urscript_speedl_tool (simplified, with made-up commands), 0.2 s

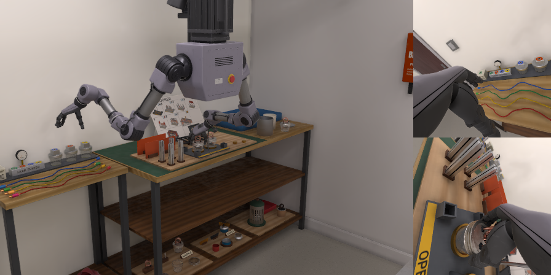R -53 813 2700, -4 91 41, -100 0 -9, 75, tips 15 6 124, 25 96 127, 5 95 125, -15 93 122, -37 90 109. L -696 570 2194, -7 99 10, 98 9 -18, 96, tips 15 12 123, 26 -105 124, 5 -106 125, -16 -106 122, -40 -102 103. Base. Camera 897, 0 28 96, 100 0 0

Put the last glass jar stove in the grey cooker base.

right: speedl(in_tool([0.002, 0.000, 0.003, 0.00, 0.00, 0.00]), a=5)
right: rq_move(93)
right: set_thumb([-0.003, -0.085, 0.005])
right: set_index([0.000, 0.025, -0.005])
right: set_middle([0.005, 0.059, 0.005])
right: set_ring([0.000, 0.000, 0.000])
right: set_little([0.000, 0.000, 0.000])
left: speedl(in_tool([0.000, 0.000, 0.000, 0.00, 0.00, 0.00]), a=5)
left: rq_move(0)
left: set_thumb([0.000, 0.000, 0.000])
left: set_index([0.000, 0.000, 0.000])
left: set_middle([0.000, 0.000, 0.000])
left: set_ring([0.000, 0.000, 0.000])
left: set_little([0.000, 0.000, 0.000])
set_base([0.000, 0.000, 0.00])
